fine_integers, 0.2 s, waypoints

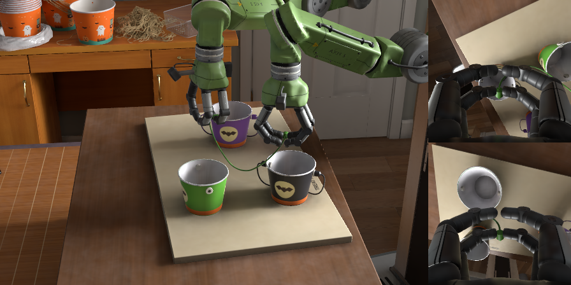R 608 69 200, 6 2 -100, 10 -100 -2, 3, tips 18 -10 131, 18 10 130, -18 11 131, -18 -11 131. L 483 212 199, 1 7 -100, 86 -50 -2, 4, tips 19 10 130, 18 -10 131, -18 -11 131, -18 11 131. Base. Camera 1006 1409 924, -26 -84 -49, -95 30 -1
60815,6874,19994,-31149,-1498,-1007,337,1843,-980,13102,1842,958,13043,-1842,1143,13110,-1842,-1141,13103,48347,21195,19895,-26800,-15364,-646,392,1866,1001,13037,1842,-991,13053,-1842,-1104,13082,-1842,1117,13082,0,0,0

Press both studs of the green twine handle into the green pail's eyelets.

60642,6441,20080,-31110,-1494,-1030,379,1843,-1049,13071,1842,958,13078,-1842,-351,12311,-1842,359,12302,48195,20782,20060,-26772,-15345,-708,434,1862,942,13036,1842,-1075,13091,-1842,994,11782,-1842,-984,11782,-17,-39,4
